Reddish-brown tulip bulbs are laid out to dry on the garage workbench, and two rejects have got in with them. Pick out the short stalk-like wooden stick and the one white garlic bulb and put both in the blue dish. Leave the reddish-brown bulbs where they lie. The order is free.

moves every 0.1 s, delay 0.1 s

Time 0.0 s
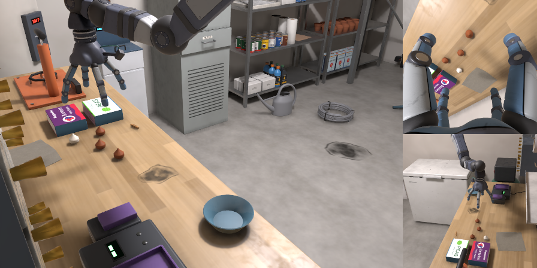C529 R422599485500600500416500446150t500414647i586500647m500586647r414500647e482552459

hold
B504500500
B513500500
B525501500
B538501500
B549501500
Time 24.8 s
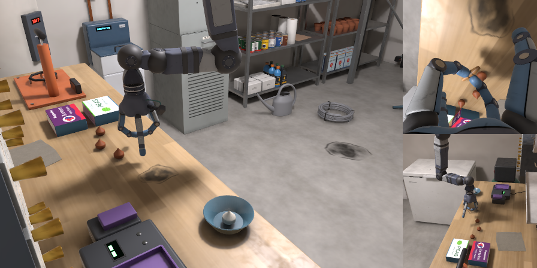C529 R453636480500600501402500478006t500489631i596500642m500511631r402500641e517577494

R527500450499506500500
R530500451498506500500
R533501453498506500500
R535500455499506500500
R538500457499506499500
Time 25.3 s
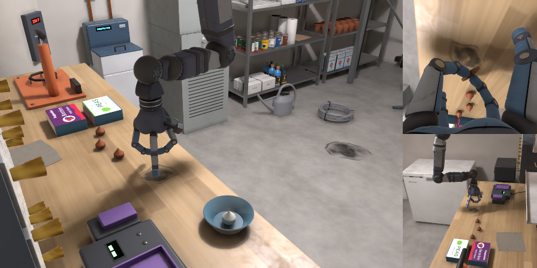C529 R468636455499600501401499488006t500489631i596500642m500511631r402500642e514577504

R540500458499506499500
R542501460499506499500
R543500461499506499500
R544500463499506499500
R544500463499505499500
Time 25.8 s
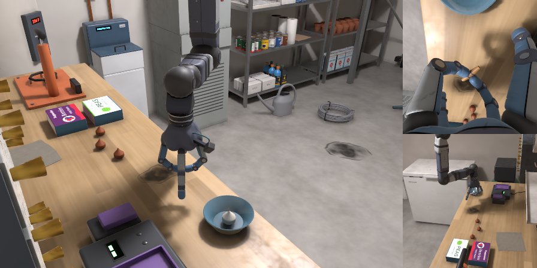C529 R492636432499600501400499500006t500489631i596500642m500511631r402500642e502579497

R544501464499505499500
R542502465499505499500
R535505470500505499500
R528509477500504499500
R517512486
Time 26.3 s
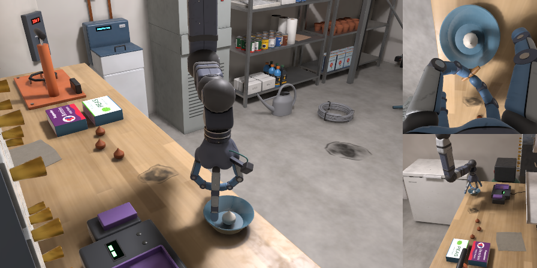C529 R511638416499600501400499509006t500489631i596500642m500511631r402500642e502578481

R508512493
R502508498
R501503500
hold
hold
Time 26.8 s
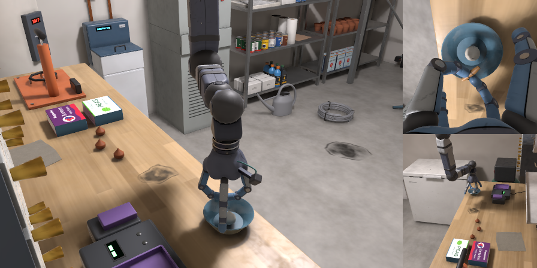C529 R513641414500600500400500509006t500489631i596500642m500511631r402500642e502578480

R500509500
R499518501
R498518501
R499513501
R500507500
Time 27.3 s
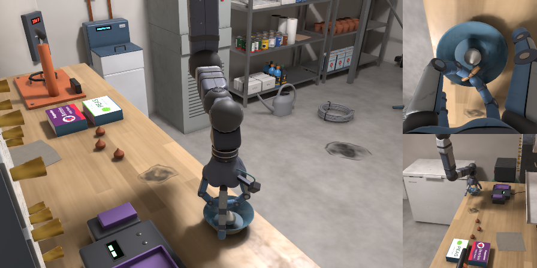C529 R513647414500600500400500509006t500489631i596500642m500511631r402500642e502578480

hold
hold
hold
Rt500501500m500498499
Rt500501500m500499500
Rt500499500m500501500
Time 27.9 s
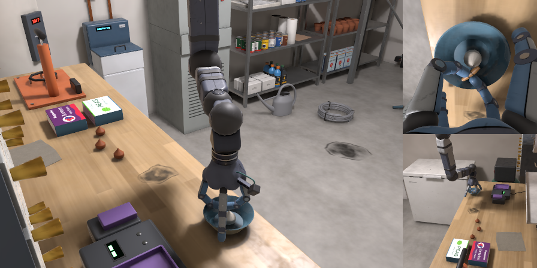C529 R513648414500600500400500509006t500489632i596500642m500511632r402500642e502578480

hold
Rt500498500m500502500
Rt500497500i504500498m500504500r496500498
Rt500496501i510500494m500505501r490500493
Ri510500494m500505501
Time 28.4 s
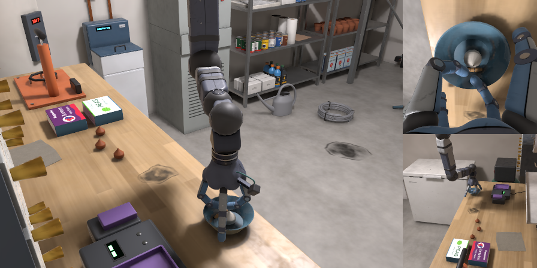C529 R513648414500600500400500509011t500486632i598500641m500513631r399500640e502578480

Rt500498500i509500494m500504501r496500497
Rm500504501r496500497
hold
Rr496500497
Rr496500497
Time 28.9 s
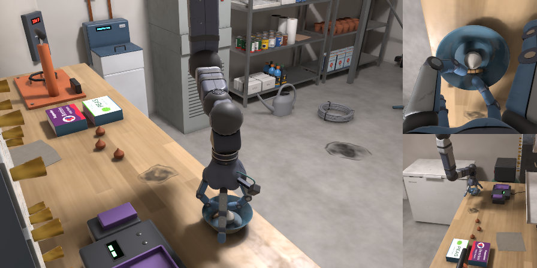C529 R513648414500600500400500509018t500483632i608500634m500518632r394500636e502578479

Rr496500497
hold
R500491500t500496501i502500498m500505501r497500497
R500476500t500492501i504500497m500510501r496500497
R500465499t500489501i505500496m500511500
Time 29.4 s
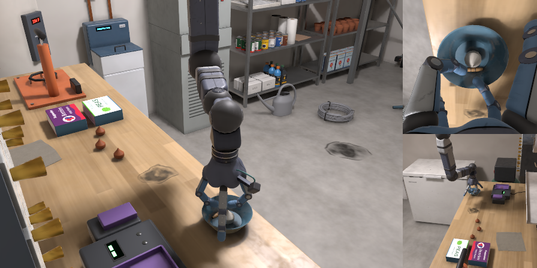C529 R513644414500600500400500509026t500480633i610500633m500522633r391500634e502578480

R500461500t500488501m500510500r497500498
R500465500t500489504i502500498m500510504r496500496
R500473500t500491506m500510507
R500483499t500495504i501500499m500507506r497500497
R500492499t500497503
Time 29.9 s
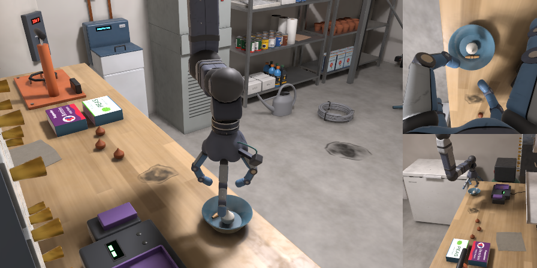C529 R513628414500600500400500509057t500464638i614500629m500537639r387500630e502578479

hold
Rt500498501
Rt500500499
hold
Rt500499500
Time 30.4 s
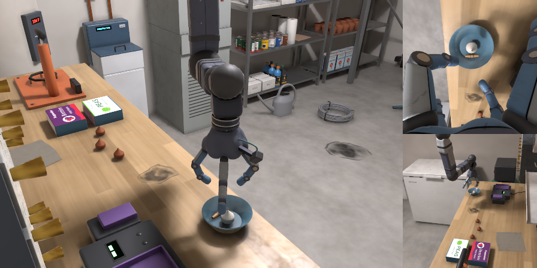C529 R513627414500600500400500509059t500463639i614500629m500538640r386500629e502578479

Rt500499501
hold
hold
hold
hold
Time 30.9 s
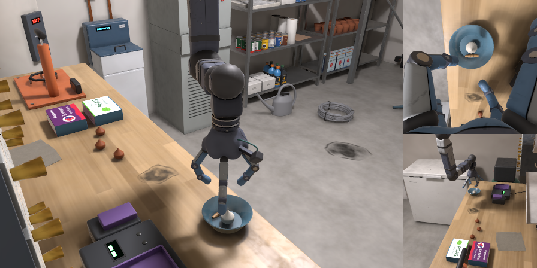C529 R513627414500600500400500509060t500462640i614500629m500538640r386500629e502578479

hold
hold
hold
hold
hold
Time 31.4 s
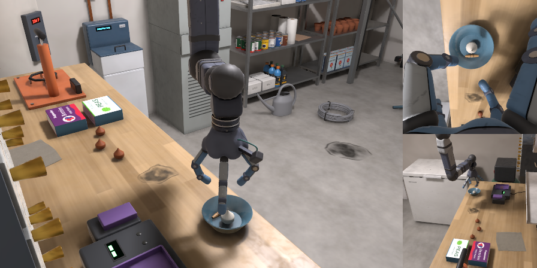C529 R513627414500600500400500509060t500462640i614500629m500538640r386500629e502578479

done
